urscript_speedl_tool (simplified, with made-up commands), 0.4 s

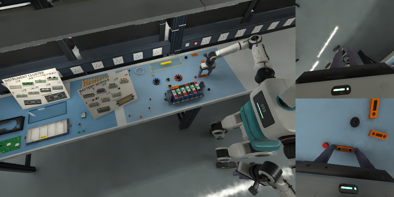R 513 1237 938, 0 100 1, 98 0 21, 87. L 457 940 45, 0 100 0, -88 0 48, 22. Base. Camera 2004, -3 87 48, 100 3 0

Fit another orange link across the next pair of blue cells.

right: speedl(in_tool([0.000, 0.000, 0.004, 0.00, 0.00, 0.00]), a=5)
right: rq_move(147)
left: speedl(in_tool([0.000, 0.000, 0.000, 0.00, 0.00, 0.00]), a=5)
left: rq_move(210)
set_base([0.000, 0.000, 0.000])
